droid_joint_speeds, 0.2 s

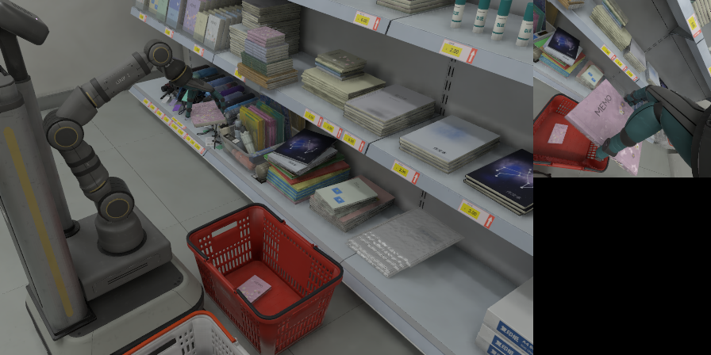R joints 10 -26 0 92 -9 77 8, 347 -71 752, -1 -7 -100, 94 -34 2, 81, tips 13 -9 104, 17 89 104, 3 88 105. Torso joints 11. Base. Camera -300 -1172 1378, 51 65 -56, 78 -62 0

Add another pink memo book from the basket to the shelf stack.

[-0.22, 0.44, -0.19, -1.23, 0.34, 0.76, -0.58, 0.14, 0.000, 0.000, 0.000, 0.000, 0.000, 0.000, 0.000, 0.000, 0.000, 0.000, 0.000, 0.000, 0.00]
